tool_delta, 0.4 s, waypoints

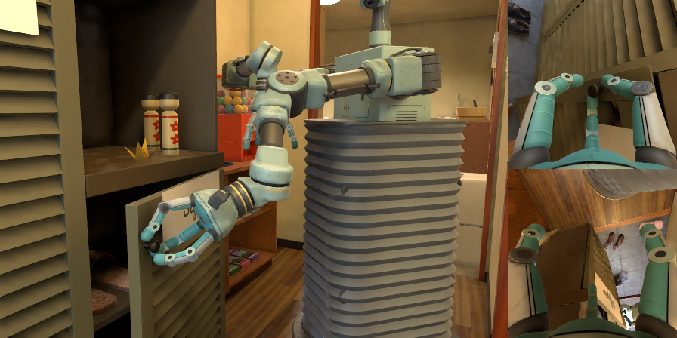R 36 99 1185, 0 100 0, 28 0 -96, 142, tips 0 -82 147, 71 41 147, -71 41 147. L -165 233 675, -83 43 -36, -40 -90 -15, 33, tips 0 24 147, 21 -12 147, -21 -12 146. Camera 993, 0 14 99, 100 0 0

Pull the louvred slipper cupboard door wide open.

R500500500500500500500 L432533568500475511501t500500500i500500500m500500500
